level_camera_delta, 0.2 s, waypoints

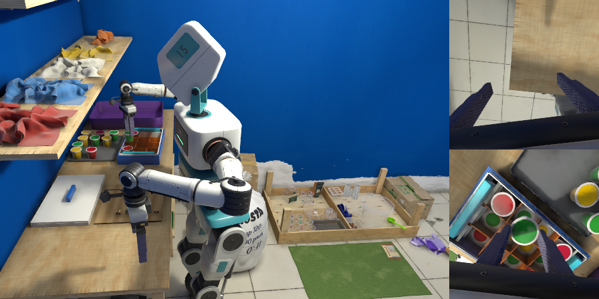R -490 828 1714, 0 100 0, -59 0 80, 55. L -237 794 822, 0 100 0, -37 0 93, 128. Base. Camera 956, 2 47 88, 100 -5 0

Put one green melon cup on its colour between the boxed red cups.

R500508500500500500498 L500500500 B500500500
